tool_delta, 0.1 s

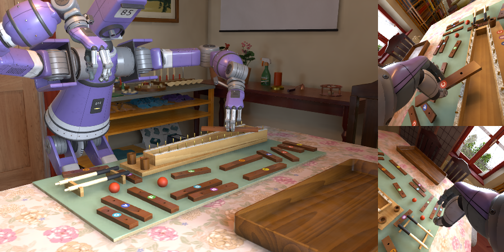R -259 111 1088, 0 100 0, 80 0 -60, 36, tips 15 21 124, 24 72 125, 6 72 125, -10 40 67. L 155 328 1382, 0 100 0, 13 1 99, 24, tips 15 -27 124, 24 -65 126, 6 -65 125, -10 -43 56. Base. Camera 448, 0 23 97, 100 0 0

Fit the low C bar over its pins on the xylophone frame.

R500500500500500500501t500500500i500501500m500500500r500500500 L481552495499500516485t501489497i499505499m500505499r500500500 B500500500
